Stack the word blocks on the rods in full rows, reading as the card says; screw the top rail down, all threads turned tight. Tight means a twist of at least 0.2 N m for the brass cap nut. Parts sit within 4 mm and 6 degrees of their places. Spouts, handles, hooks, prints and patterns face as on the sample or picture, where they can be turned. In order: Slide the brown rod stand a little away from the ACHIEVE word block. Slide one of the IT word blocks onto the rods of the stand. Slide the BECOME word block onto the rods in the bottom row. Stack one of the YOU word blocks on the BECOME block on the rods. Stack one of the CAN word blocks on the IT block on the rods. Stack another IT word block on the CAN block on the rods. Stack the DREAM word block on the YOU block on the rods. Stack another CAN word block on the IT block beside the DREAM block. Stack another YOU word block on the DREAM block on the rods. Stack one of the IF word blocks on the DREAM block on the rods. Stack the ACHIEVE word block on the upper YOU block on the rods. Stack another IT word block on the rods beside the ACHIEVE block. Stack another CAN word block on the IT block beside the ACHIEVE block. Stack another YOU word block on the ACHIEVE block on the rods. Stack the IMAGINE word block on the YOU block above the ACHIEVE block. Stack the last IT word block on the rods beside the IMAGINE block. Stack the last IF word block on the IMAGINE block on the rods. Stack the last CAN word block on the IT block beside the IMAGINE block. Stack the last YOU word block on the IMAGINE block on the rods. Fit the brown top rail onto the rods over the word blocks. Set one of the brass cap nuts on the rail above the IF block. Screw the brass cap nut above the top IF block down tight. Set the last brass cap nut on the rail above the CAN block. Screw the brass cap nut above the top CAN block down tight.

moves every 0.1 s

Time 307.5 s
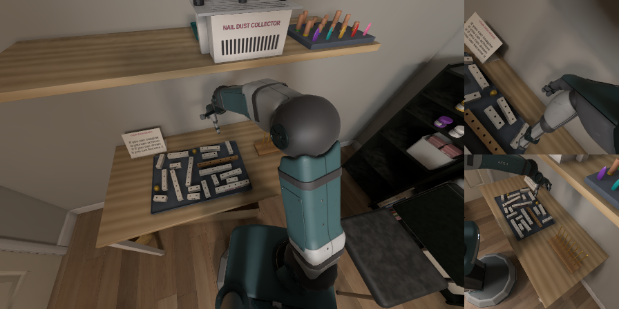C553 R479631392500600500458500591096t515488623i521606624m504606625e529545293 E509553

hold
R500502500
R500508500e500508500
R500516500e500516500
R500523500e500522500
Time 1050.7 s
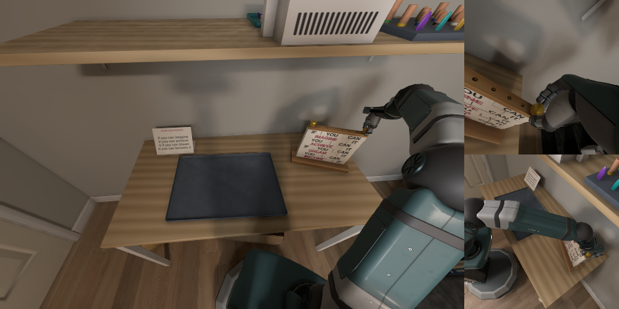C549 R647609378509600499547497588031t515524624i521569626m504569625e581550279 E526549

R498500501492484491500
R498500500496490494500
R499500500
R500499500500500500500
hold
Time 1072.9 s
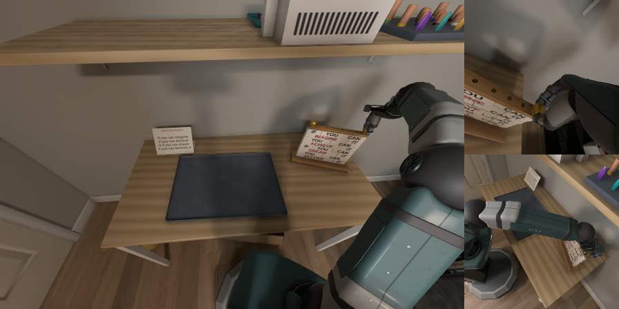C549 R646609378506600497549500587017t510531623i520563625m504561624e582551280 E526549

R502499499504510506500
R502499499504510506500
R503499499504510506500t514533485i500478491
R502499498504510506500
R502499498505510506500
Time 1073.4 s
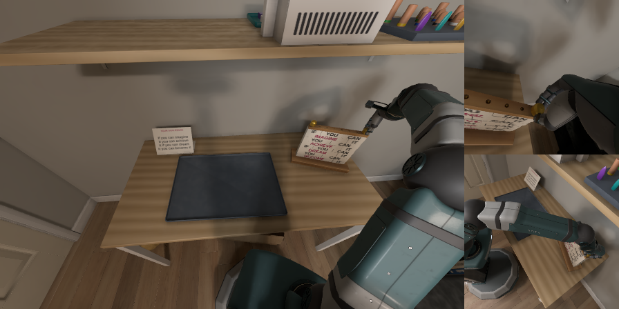C549 R646609378495600504565500576016t508531623i520563625m504561624e582551279 E526549

R502499498505510505500t517533485
R502500498505510505500
R503500498505510505500
R503500498505510505500t519533485
R502500498506510505500
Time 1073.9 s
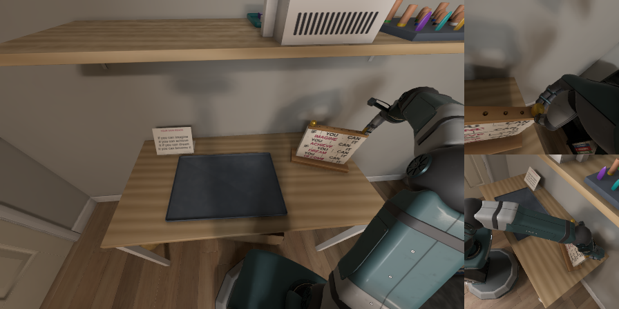C549 R647609378488598515577500564016t507532623i520563625m504562624e581549277 E526549

R502500498506510505500
Rt520533485
hold
Rt521533485
hold
Rt522533484i500477490
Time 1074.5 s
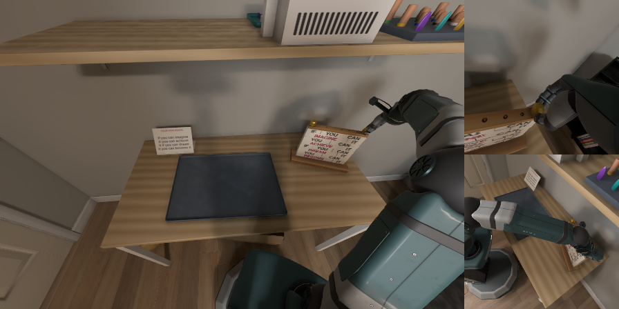C549 R647609378486597521582500558016t508532623i520563625m504562624e581549276 E526549

hold
Rt520530486i500479491m500495498
Rt516522492i498483494m500498500
Rt511513496i498487496m500502501
Rt509508498i497489497m500503501
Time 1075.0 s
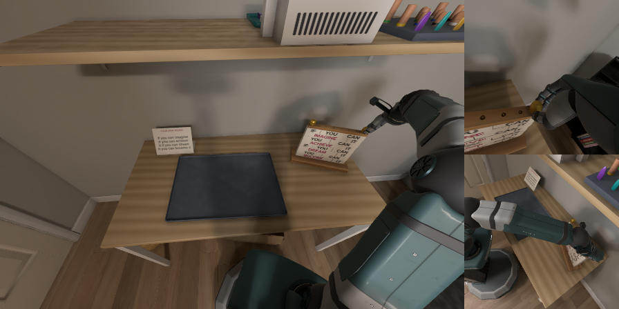C549 R647609377486597521582500557015t514533623i522566626m504559623e581548276 E526549

Rt507506498i498491497m500504501
Rt505505499i499493498
Rt502504499i500494498
Rt502504499i500496499
Rt501504499
Rt501503499i500497499
Rt500501500i500499500
Rt500499500i500501500m500501500
Rt501497500i500503500m500504500
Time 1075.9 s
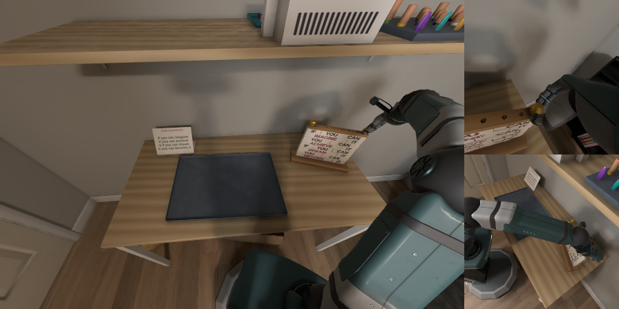C549 R647609377485597521582500557022t515528624i520565625m504563625e581548276 E526549

Rt501497500i500503500
hold
Rt500499500m500502500
Rt499499500i500501500m500502500
hold
Rm500501501
hold
R500498500t500493500i501507500m501507500
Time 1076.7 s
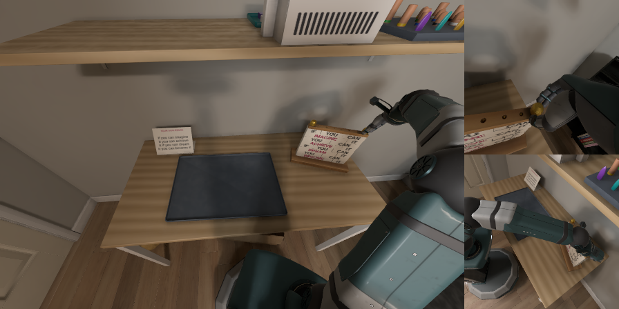C549 R647609377485597521582500557030t515524624i521569625m504569625e581548276 E526549

R500491500t500484500i501517500m501516500
R500482499
R498475497t500490500m500510500
R496473494499498499500
R489479485497495497500
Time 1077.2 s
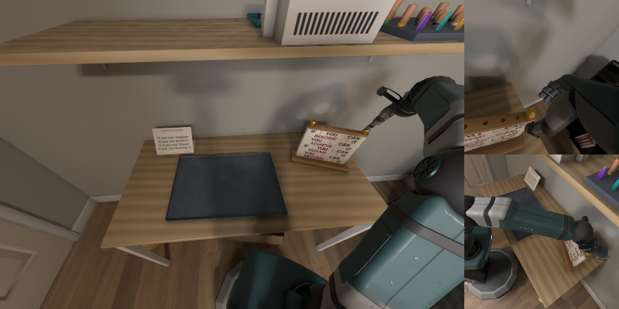C549 R646599375486597520581499559062t515509624i522586625m504585625e580547274 E526549

R482487475496492496500
R475494465494490494500
R471498459493488494500
R470501458492487493500
R471501459493487494500
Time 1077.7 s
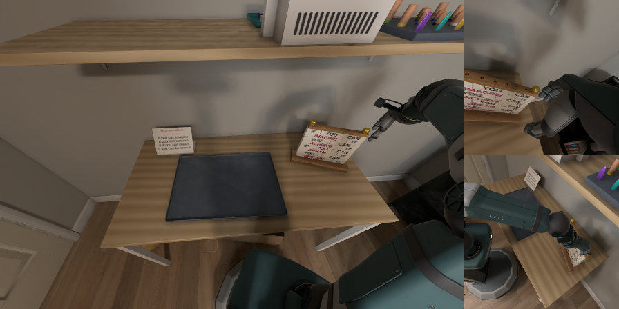C549 R634597358494599509569498572063t515508624i522586625m504586625e568538259 E526549

R475501465494489495500
R480500472495492496500
R486500482496494498500
R492500489497496499500
R496500495
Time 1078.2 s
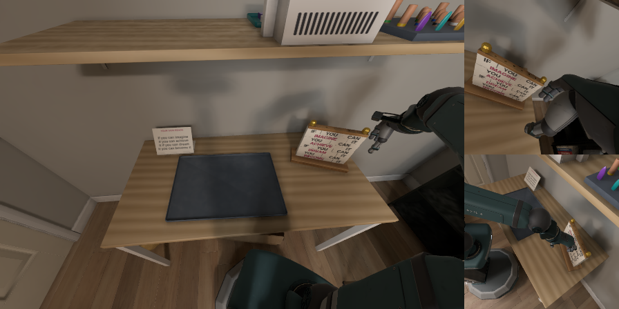C549 R625597345500600500558500581063t515508624i522586625m504586625e560534248 E526549

hold
hold
hold
hold
hold
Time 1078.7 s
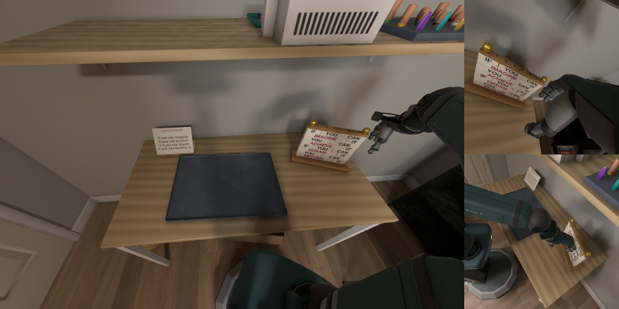C549 R624597344500600500558500581063t515508624i522586625m504586625e559534247 E526549

hold
hold
hold
hold
hold
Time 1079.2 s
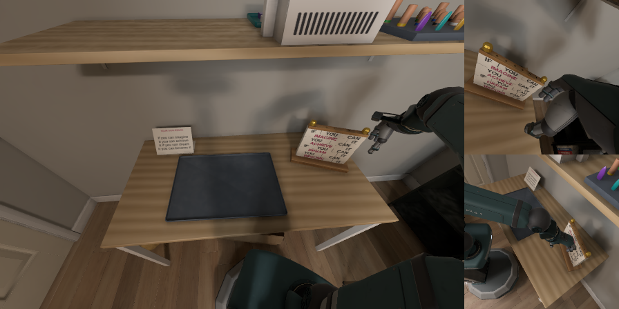C549 R624597345500600500558500581063t515508624i522586625m504586625e559534247 E526549

done
